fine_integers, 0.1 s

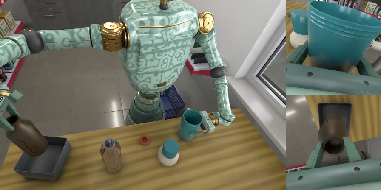R 272 -658 336, -1 1 -100, 97 -24 -1, 45. L 397 36 89, -21 -96 -18, -98 21 0, 93. Base. Camera 716 -397 817, -61 30 -73, 39 92 5
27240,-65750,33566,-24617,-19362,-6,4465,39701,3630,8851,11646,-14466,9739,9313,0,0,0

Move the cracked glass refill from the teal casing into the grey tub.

27259,-65643,32117,-24615,-19367,3,4052,39697,3633,8819,11652,-14462,9751,8722,13,8,-1
